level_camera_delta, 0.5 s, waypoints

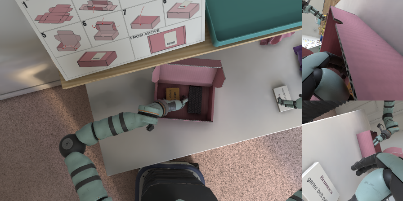R 543 1112 112, -16 92 35, -97 -7 -25, 77, tips 12 -5 104, 18 84 106, 3 84 105. L 92 1167 114, 4 90 43, -100 6 -5, 68, tips 12 1 105, 18 -79 106, 4 -80 105. Base. Camera 1184, 0 100 9, 100 0 0

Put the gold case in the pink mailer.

R502521501496500499499t500500500i500500500m500500500 L500473498500500500500t501500500i500500500m500499500 B500500500
